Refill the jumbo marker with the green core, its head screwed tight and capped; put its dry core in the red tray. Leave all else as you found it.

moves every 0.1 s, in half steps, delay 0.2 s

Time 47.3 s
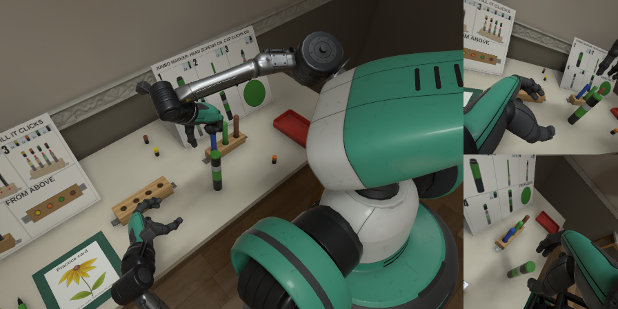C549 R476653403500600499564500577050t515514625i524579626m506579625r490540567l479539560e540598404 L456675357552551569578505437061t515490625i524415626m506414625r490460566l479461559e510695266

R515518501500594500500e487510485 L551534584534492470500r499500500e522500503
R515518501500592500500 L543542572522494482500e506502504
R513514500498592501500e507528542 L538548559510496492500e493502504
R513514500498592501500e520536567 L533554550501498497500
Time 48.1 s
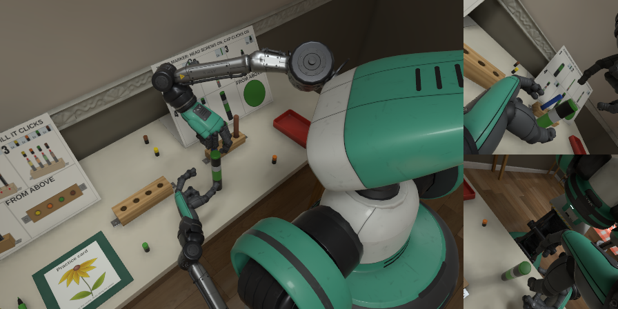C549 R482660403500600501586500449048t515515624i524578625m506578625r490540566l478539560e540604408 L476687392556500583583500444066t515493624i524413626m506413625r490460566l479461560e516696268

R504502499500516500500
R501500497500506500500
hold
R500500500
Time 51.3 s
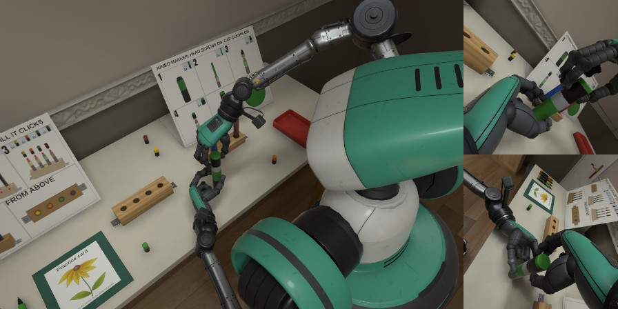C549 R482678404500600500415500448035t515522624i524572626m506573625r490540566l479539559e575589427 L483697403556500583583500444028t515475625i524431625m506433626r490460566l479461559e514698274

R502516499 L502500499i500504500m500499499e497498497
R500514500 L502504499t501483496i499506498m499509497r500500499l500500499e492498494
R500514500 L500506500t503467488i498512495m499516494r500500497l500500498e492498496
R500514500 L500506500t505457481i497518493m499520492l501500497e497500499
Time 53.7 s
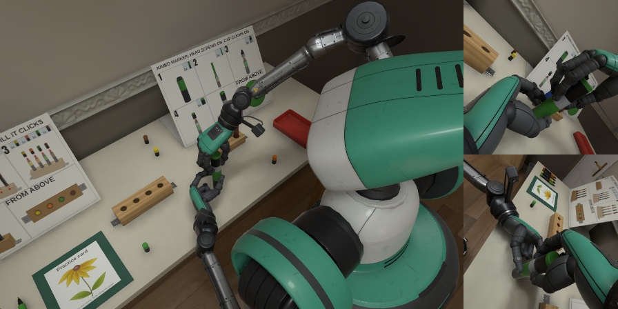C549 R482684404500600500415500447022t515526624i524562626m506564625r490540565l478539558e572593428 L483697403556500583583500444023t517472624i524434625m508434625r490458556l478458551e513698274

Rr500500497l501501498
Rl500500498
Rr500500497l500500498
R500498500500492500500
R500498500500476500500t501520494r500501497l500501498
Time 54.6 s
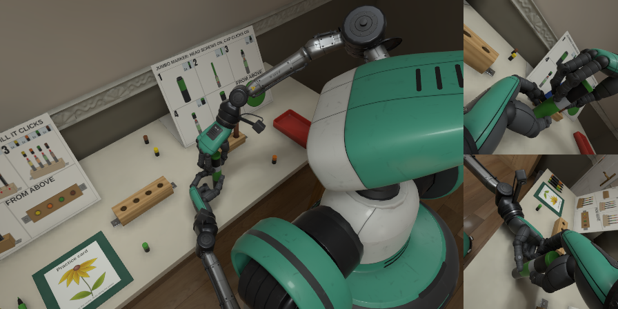C549 R482684404500600501424500435022t517526624i524563626m506563625r490541558l479541552e572597430 L483697403556500583583500444023t516472624i524435625m508435625r490458556l478458551e513698273

R502498499499434498500t495528490i498483494r499501499
R499498498500434500500m500489495r499501499
R499498498500438500500t492527490
R500498500499444498500
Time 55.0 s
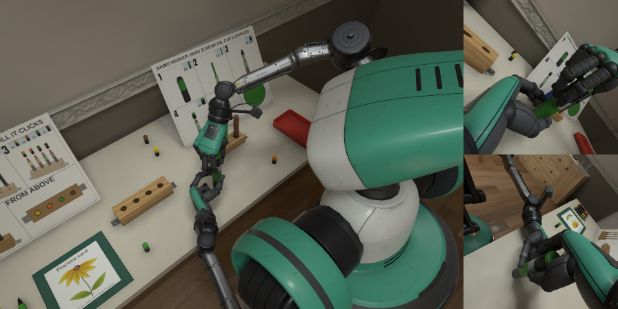C549 R483684404500600500455500411020t521527624i524562626m505562625r490542557l478542551e567608432 L483697403555500583583500445023t516473624i524435625m508435624r490458556l478458551e513698274

R500498500499460498500t491527490i497485494r500501499
hold
R497500499500496500500
Rt500526491i498487496m501486494
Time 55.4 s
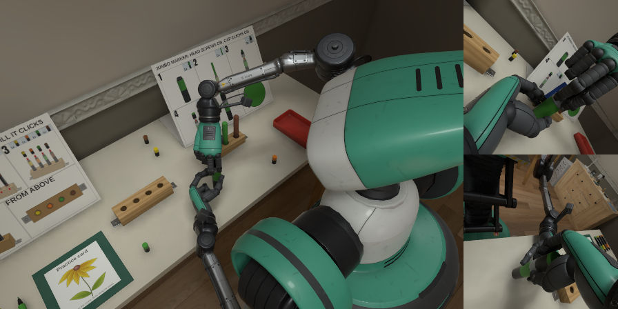C549 R483684404500600500498500400020t515527624i524561625m505564625r490542556l478542551e559613429 L483697403555500583583500445023t517472624i524435625m508435624r490458556l478458551e513698274

hold
R498500501502490499500
R498500501502472499500 Lt500461482i498519493r499499500
R497500503500444500500
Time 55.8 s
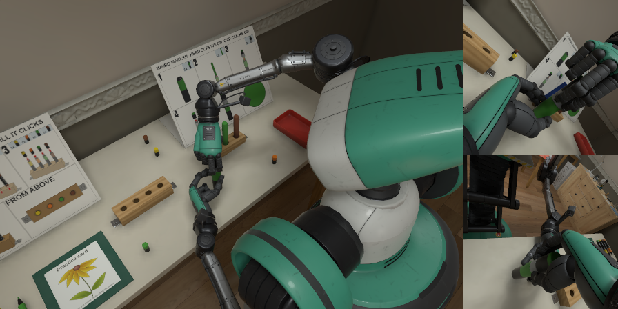C549 R483684404500600500500500400020t514527624i525560625m507564625r490543556l478542551e558614429 L483697403555500583583500445023t517472624i524435625m508435624r490458556l478458551e513698274

R497500503500412500500
R497498503500390500500
R494498502500382500500e432532434 L502502499
R494498502502382499500t502527491e446546446
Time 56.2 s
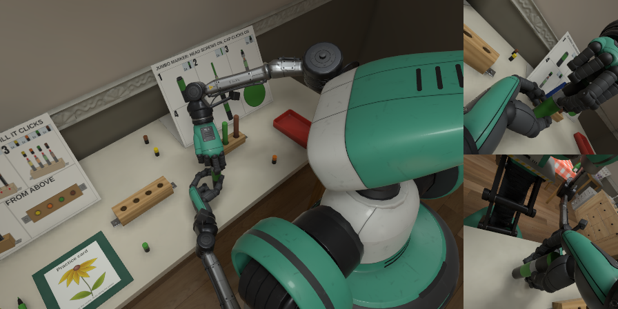C549 R483684404500600500529500404020t514527624i525560626m507565625r490543556l478542551e549617423 L483697403555500583583500445023t517472624i525435625m508435624r490457556l478458551e513698274

R495498504502384499500
R495498504503384501500
R494498502503382501500
R494498502502382499500e502480499
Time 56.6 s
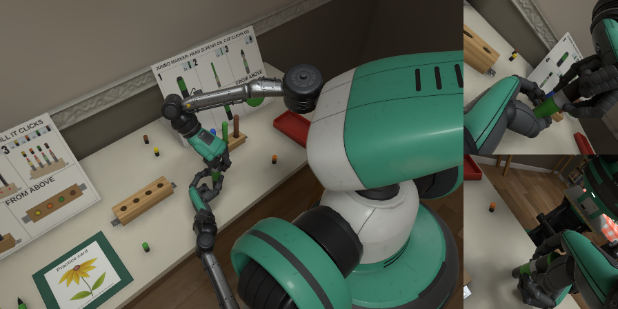C549 R483684405500600499594500467020t513528624i525560626m507565625r490543556l478542551e538624412 L483697403555500583583500445023t517472624i525435625m508435625r489457556l478458551e513698273

R494498500502382499500e514494518
R494498500501382502500e526504536
R492496501501382502500t504526490m498484493e532468534
R494496500501382502500e540442533
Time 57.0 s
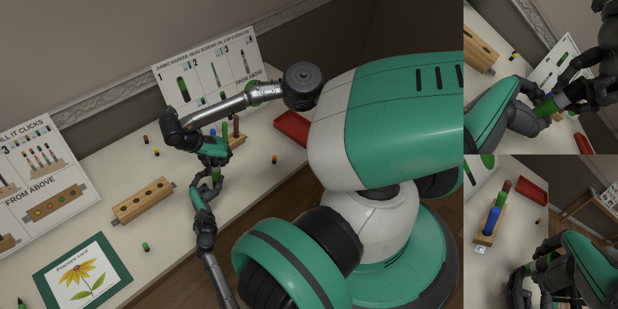C549 R482684405501600499587500549020t513528624i525560626m507565625r490543556l478542551e538621412 L483697403555500583583500445023t516472624i525435625m508435625r489457556l478458551e513698273

R497498497501382502500
R499498496500382500500
R499498498500382500500e573478554
R499498498498382501500
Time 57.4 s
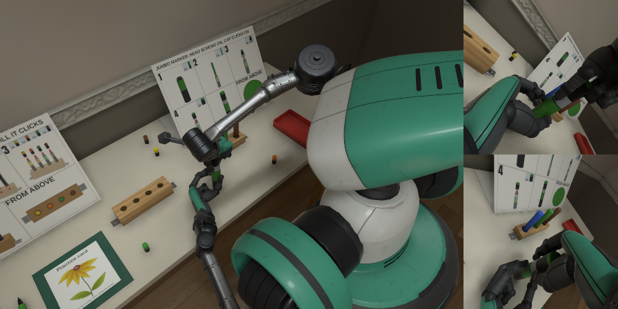C549 R481684404500600500521500598019t513527624i525559625m505565625r490543556l478542551e547613420 L483697403555500583583500445023t517472624i525434625m508435625r489457556l478458551e513698273

R499498496498384501500
R501498496498384501500
R503500497497382499500
R502498499498396501500
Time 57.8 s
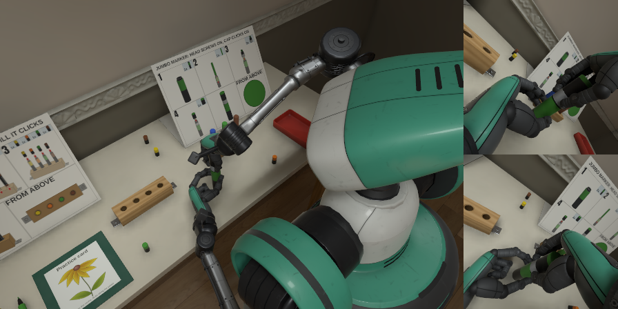C549 R481684404501600500440500580019t514527624i525559625m505564625r490543556l478542551e563609430 L483697403555500583583500445023t517472624i525434625m508435625r489457556l478458551e513698273

R500498500496424501500
R498498501496456501500t501515496i498494497m501493497
R498500501498482501500t499500500i500499500m500501500
R498500501498506501500t499499500i500501500
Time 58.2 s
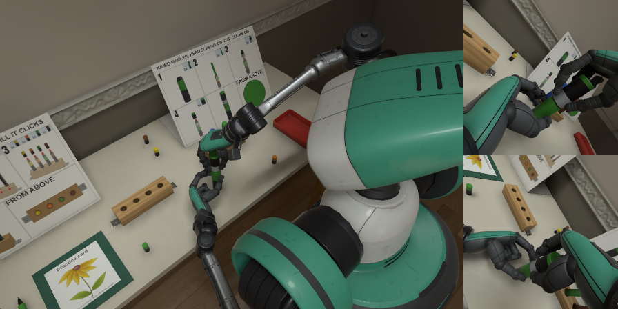C549 R482683403501600501402501520019t515527624i525559625m505563625r490543556l478542551e577611437 L483697403555500583583500445023t517472624i525434625m508435625r489457556l478458551e513698273

R498500501498530501500t499499500i500502500m499502500e485494494
R499500503500560500500t500500499i500503500m500503500
R499500503500592500500t500500499i500503500m500503500 Lt501462483i496519493
R499500503500616500500t501496499i500511500m501507500r500499504l500499502e417492464
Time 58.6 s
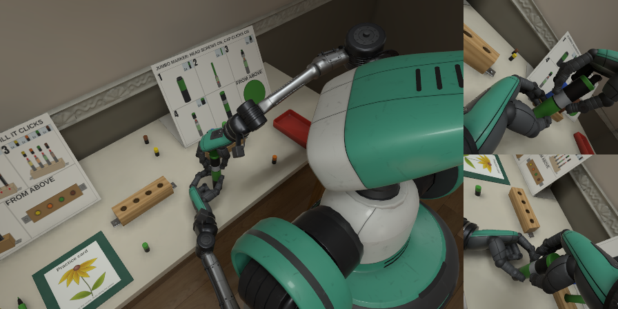C549 R481683403500600500402500521025t514523625i525560625m505564625r490543556l478542551e578611437 L483697403555500583583500445023t516472624i525435625m508435625r489457556l478458551e513698273

R499500503500624500500t501497500m501505500l501498505
R501500502502624499500t501498501i499507500r500498507l500499504
R503502501502622499500t500502501
R502500499502622499500r500500503l500500502
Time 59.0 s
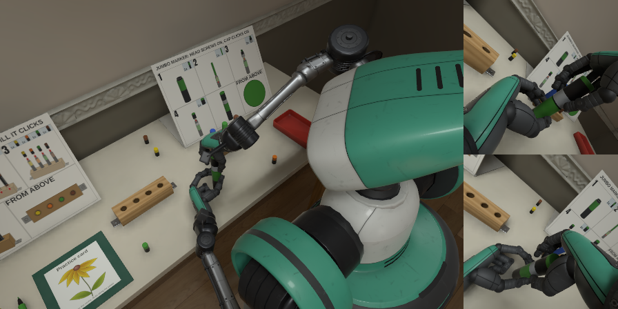C549 R481683404500600499442501581036t515520624i525570625m505571625r490542559l478540553e563609431 L483697403556500583583500444023t516472624i525435625m508435625r489457556l478458551e513698273

R501500497502624499500r500500503e424526441
R499500496502624499500r500500503
R499500498501624497500r500500503l500500502e447552454
R502500499499622498500r500499503e457536457
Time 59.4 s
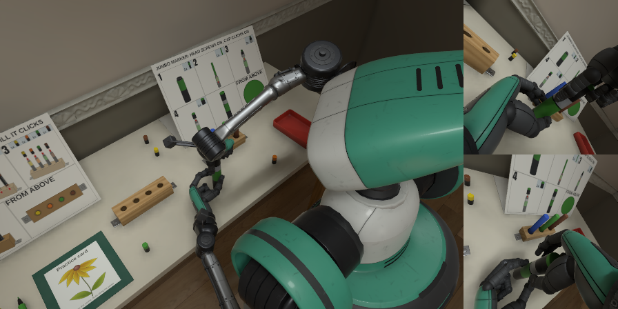C549 R482683404499600499525501597035t515521625i524572625m506572625r490541564l478540557e547614420 L483697403555500583583500445023t516472624i525434625m508435625r489457556l478458551e513698273

R503502501499622498500e467508458
R500498500500622500500r500499500l501500501e477502468
R499500498500622500500r500500499
R499500498500620500500l501499501
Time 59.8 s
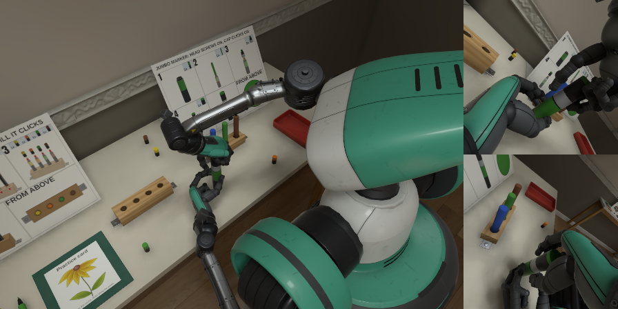C549 R482683404499600500591500542035t515521625i524572625m506572625r490540567l478540558e538620411 L483697403556500583583500444023t516472624i525435625m508435625r489457556l478458551e513698273

R500502500500620500500e524544534
R503502501501620502500
R503502501499622503500e562512572
R500498500499622503500
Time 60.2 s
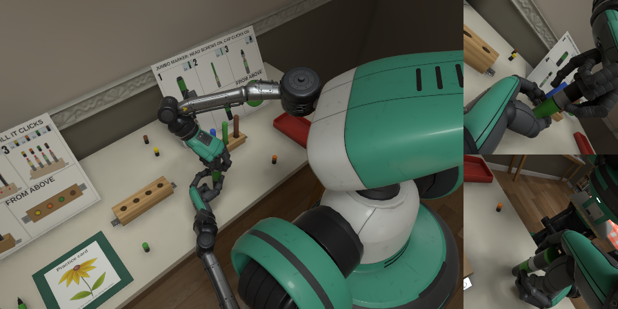C549 R482683404500600501590500457035t515521625i524572625m506572625r490540567l479539560e538626412 L483697403556500583583500444023t516472624i525435625m508435625r489457556l478458551e513698273

R502500499499620503500
R502500499499620503500
R502500499499622503500
R502500499499620503500
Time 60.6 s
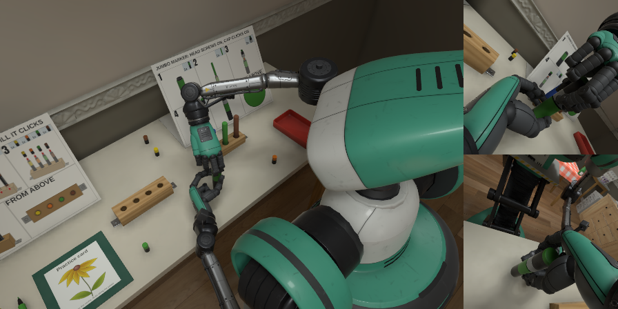C549 R482684404500600501525501403035t515521625i524572625m506572625r490540567l479539560e553627427 L483697403556500583583500444023t516472624i525435625m508435625r489457556l478458551e513698273

R502498499499618503500e593454534
R501498497499604503500t500506500i500495500m501496501
R501498497499578504500
R501500497501548504500t500502500i500495500m500495500
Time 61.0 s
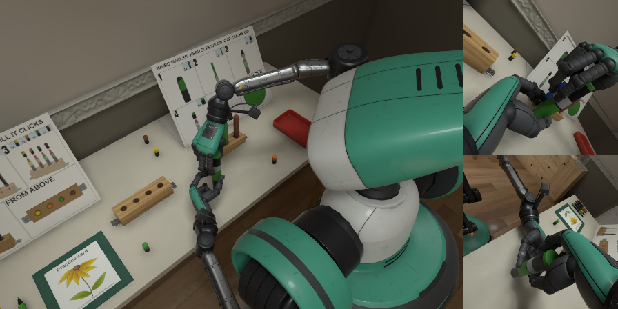C549 R482684404502600501442501419035t515521625i524572625m506572625r490540567l479539560e573622437 L483697403556500583583500444023t516472624i525435625m508435625r489457556l478458551e513698273

R501500497501520502500t501500500i500495500m500494500 Lt502462483
Ri500495500m500494500
R500500500i500495500m500495500
R500500500500500500500i500499500m500494500
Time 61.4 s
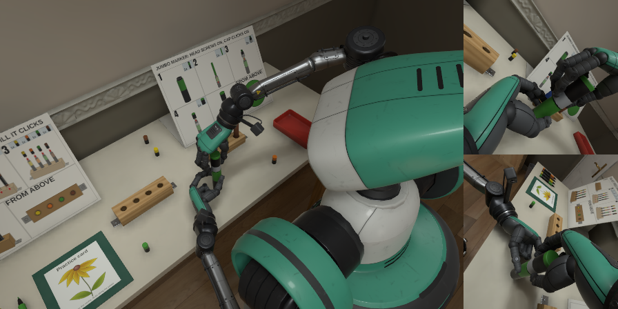C549 R482683404500600500415500447027t514523625i524566626m506566625r490540567l479539560e579613438 L483697403556500583583500444023t516472624i525435625m508435625r489457556l478458551e513698273

Rm500494500
Rt501507499i499496499m500498499
R500500500500490500500t502517497i499492498m499495497r500500497l500500498
R501500497500472500500t502518496i499492498m499494496
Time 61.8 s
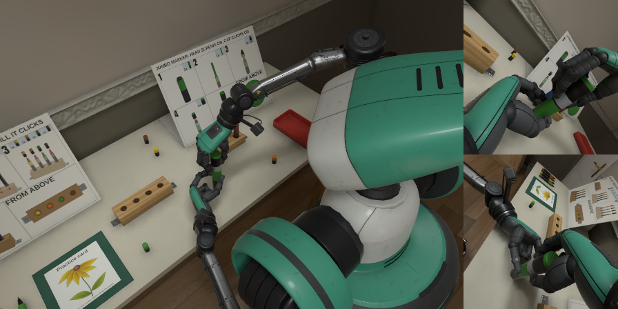C549 R482683404500600500415500447025t514522625i524563626m507560626r490540567l479539560e579613438 L483697403556500583583500444023t516472624i525435625m508435625r489457556l478458551e513698273

R501500497500446500500t502519495i499491497m500492496r500500497l501500497
R501500497499416498500t502521494i498489497m500491496r500500497l501501497
R501500497499394498500t502524493i498487496m500490495r500500497
R501498497500382500500t502526491i498486495m499489494r500500497l500500498
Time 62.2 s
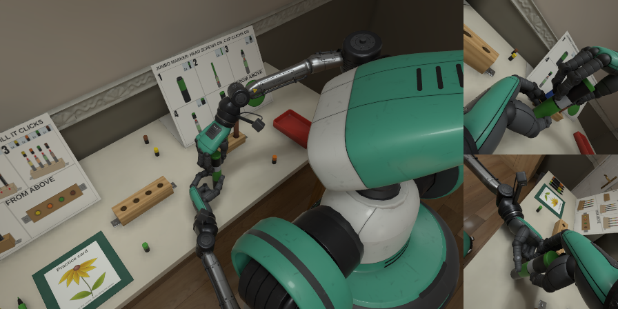C549 R482683404500600501427500431022t515525625i524563626m506560625r490540564l479539557e577618438 L483697403556500583583500444023t516472624i525435625m508435625r489457556l478458551e513698273

R501498497500378500500t502529490i497485494m499487494r500500497l500500498
R504498499499378498500t502530489i497485494l500500498
R504498499499378498500r500501497l500501498
R504496501501378497500l500501498
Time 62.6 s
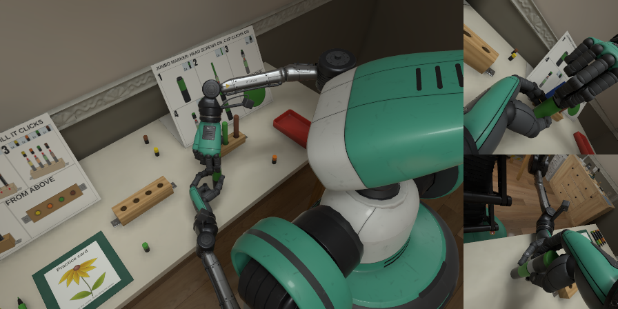C549 R483683403499600500499500400021t515525625i524562626m506560625r490540560l479540554e561627432 L483697403555500583583500445023t516472624i525435625m508435625r489457556l478458551e513698273

R503496503502378499500
R503496503502378499500t503529490r500501499l500501499
R504496505504378499500e460468454
R502496506504380499500e477454468
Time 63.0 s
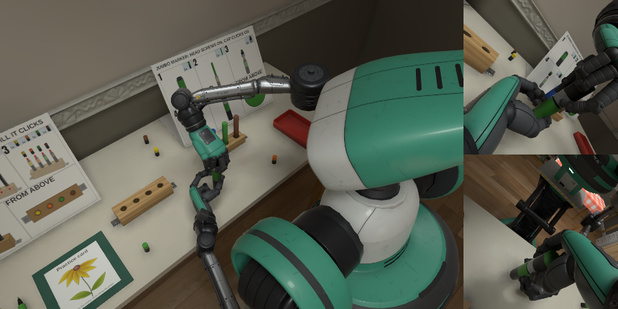C549 R483683403499600499577500436021t514526624i524562625m506560625r490540558l478541552e543627418 L483697403556500583583500444023t516472624i525435625m508435625r489457556l478458551e513698273

R503496508504380499500r499501499
R501496508502378499500e509480510
R501496508502378499500e521492527
R498496507502380499500r500502499e529456524
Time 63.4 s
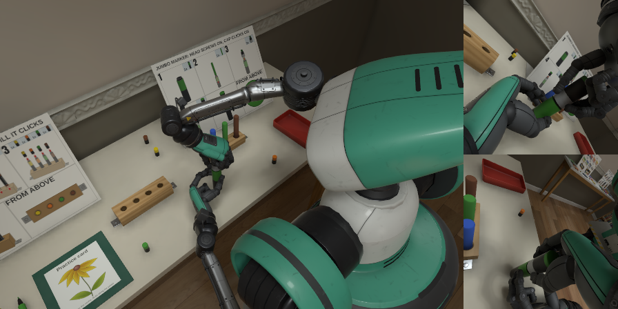C549 R484683404499600499598501517021t514526624i524562625m506560625r490541557l478541551e538620412 L483697403555500583583500445023t516472624i525435625m508435625r489457556l478458551e513698273

R497496505502380499500e535434522
R497498505499380498500
R497498505499380498500
R497498503500380500500
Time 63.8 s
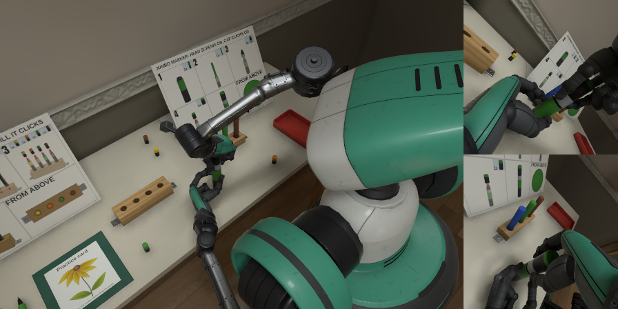C549 R484683405499600500549500587021t514526624i524562625m506560625r490543556l478542551e544612417 L483697403555500583583500445023t517472624i525434625m508435625r489457556l478458551e513698273

R497498503500380500500
R496498501498380501500
R496498499498380501500
R495498497498378501500
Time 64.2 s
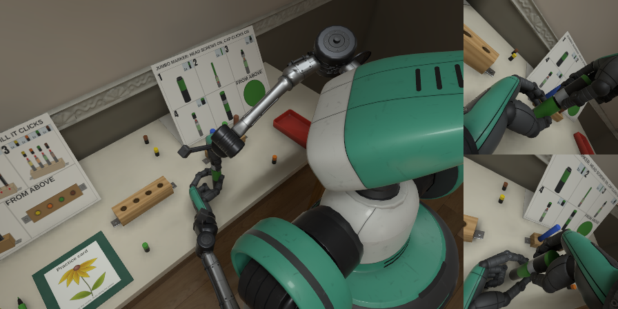C549 R483683405500600500465500594021t514525624i524562625m506560625r490543556l478542551e558606426 L483697403555500583583500445023t517472624i525434625m508435625r489457556l478458551e513698273

R497498499498390501500
R497498499498418501500
R496498499496448501500t501518495i498490497m500492496
R496498501496476501500t500503500i500498500m500499500
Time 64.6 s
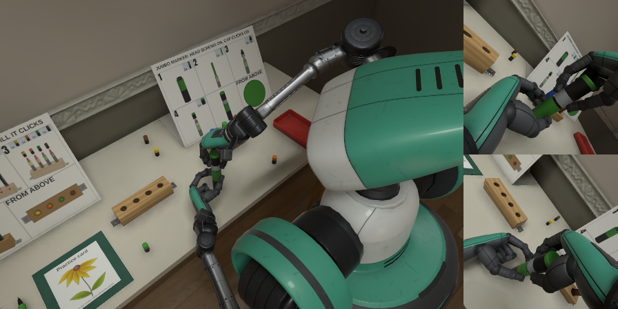C549 R482683405501600501406501535021t515526624i524562625m506560625r490543556l478542551e576606435 L483697403555500583583500445023t516472624i525435625m508435625r489457556l478458551e513698273

R498500501498502501500t500499500i500501500m500501500
R501500502500526500500t500499500i500501500m500502500
R502500499500552500500t500499500i500502500m500502500
R502500499500586500500t500499500i500503500m500503500
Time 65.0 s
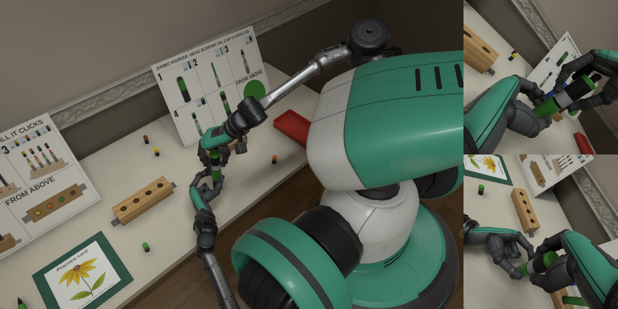C549 R482683405500600500401500514024t515523625i525563626m506561626r490543556l478542551e579608436 L483697403555500583583500445023t516472624i525435625m508435625r489457556l478458551e513698273

R502500499500610500500t500495499i500508499m500510499r500498502l500499502e424490468
R502498499503620501500t500496499r500499503l501497503
R499498498503622501500t500499500i499505500m500506500r500498507l501498505
R499498498502624499500t500502500r500500505
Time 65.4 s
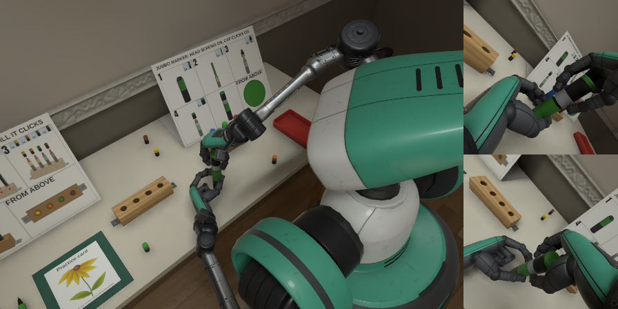C549 R483683405501600499423501564030t515521625i525567626m506566625r490543556l478541552e570607433 L483697403555500583583500445023t516472624i525435625m508435625r489457556l478458551e513698273

R499500498502624499500r500499503
R501500497502622499500r500500502l500500502e422526443
R501500497501622497500t500501500r500500502
R499498498499622498500r500500502l500500502e448564462
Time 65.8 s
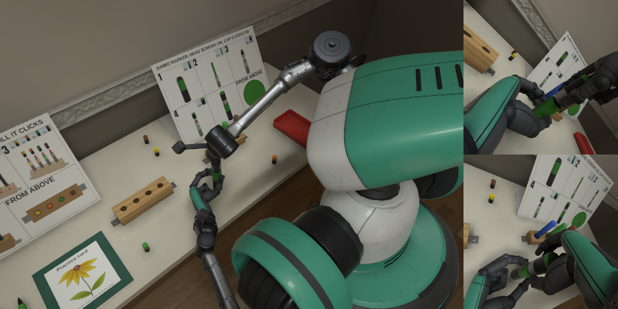C549 R483683405499600499500501600036t515521624i524572626m506572625r490541562l479539557e552609423 L483697403556500583583500444023t516472624i525435625m508435625r489457556l478458551e513698273

R499498498500622500500r500500502l500500502e460554467
R503502501502620499500e467524464
R500502500502620499500r500499501e475508468
R500500500500620500500
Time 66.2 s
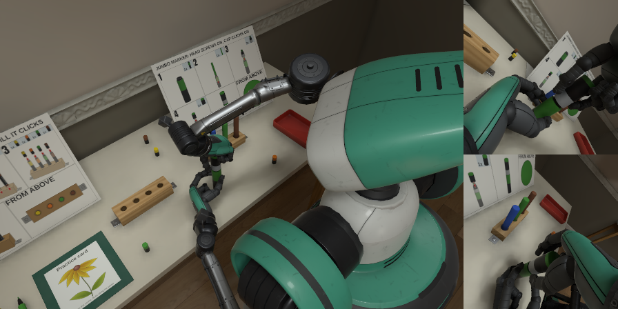C549 R483683404499600499577501564035t515521624i524572626m506572625r490541565l478539559e541619414 L483697403556500583583500444023t516472624i525435625m508435625r489457556l478458551e513698273

R500500500499620503500
R501500502499620503500e521536533
R501500502498622501500e537522547
R501502502498622501500
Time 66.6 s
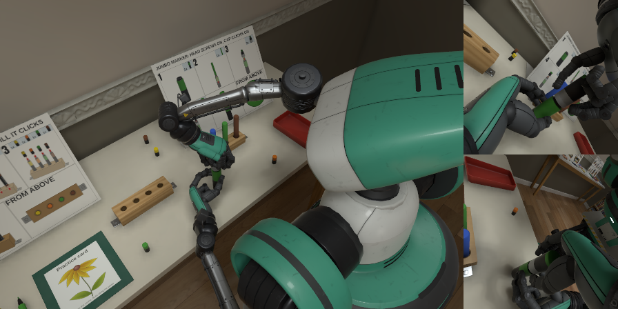C549 R483683404500600501600500493035t515521624i524572626m506572625r490540566l478539560e538622412 L483697403555500583583500445023t516472624i525435625m508435625r489457556l478458551e513698273

R500500500501620502500
R502500499501620502500
R502500499499622503500
R502500499499622504500
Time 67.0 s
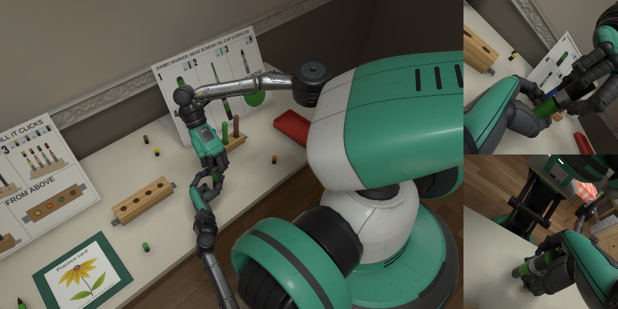C549 R483683404501600501549501413035t515521624i524572626m506572625r490540566l478539560e548625423 L483697403556500583583500444023t516472624i525435625m508435625r489457556l478458551e513698273

R500498500499622504500
R500498500501622504500
R502498499499610504500t500504500i500495500m501496500
R501496497499582504500t500505500m501495500
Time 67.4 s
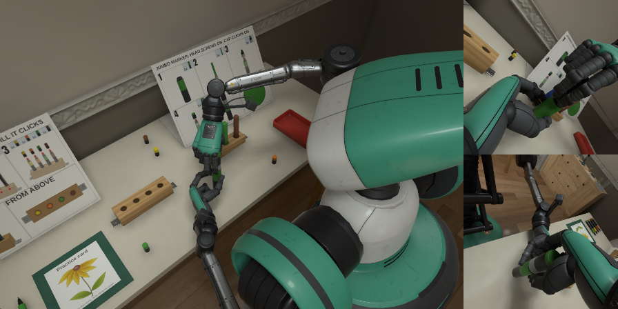C549 R483683404501600501464502407035t515521624i524572626m506572625r490540566l478539560e569623436 L483697403556500583583500444023t516472624i525435625m508435625r489457556l478458551e513698273

R501498497499552504500i500494500m500495500e524448496
R502500499499524503500t500504500i500494500m500495500
Rt500499500i500494500m500495500
Rt501503499i500498499m500498499
